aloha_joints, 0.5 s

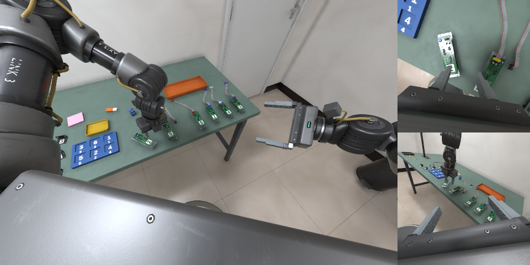R joints 35 50 -16 138 -58 5 -122, 424 -139 250, 26 92 -30, 90 -11 43, 110. L joints 111 26 -130 128 -71 -5 56, 428 288 75, 7 27 -96, 77 -63 -12, 56. Torso joints 670. Camera 121 14 575, 56 11 -82, 19 -98 0
[1.943, 0.449, -2.264, 2.238, -1.235, -0.085, 0.979, 0.51, 0.619, 0.879, -0.279, 2.413, -1.019, 0.089, -2.127, 1.00, 0.670]

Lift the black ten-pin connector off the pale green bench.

[1.941, 0.459, -2.256, 2.109, -1.174, -0.025, 0.465, 0.43, 0.615, 0.878, -0.279, 2.413, -1.018, 0.088, -2.132, 1.00, 0.671]
